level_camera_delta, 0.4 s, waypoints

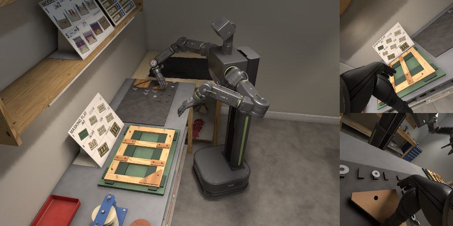R -102 1205 1999, 2 100 -3, 55 -3 -83, 81, tips 12 -13 102, 17 91 104, 3 93 104, -11 93 100, -24 90 83. L 76 959 1275, 0 100 0, 100 0 -2, 81, tips 13 10 103, 18 -89 104, 3 -90 105, -11 -90 102, -24 -88 86. Base. Camera 1243, -2 60 80, 100 3 0

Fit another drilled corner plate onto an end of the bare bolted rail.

R500513501500500500500t500499499i500501499m500501500r500500500 L500500500 B500500500
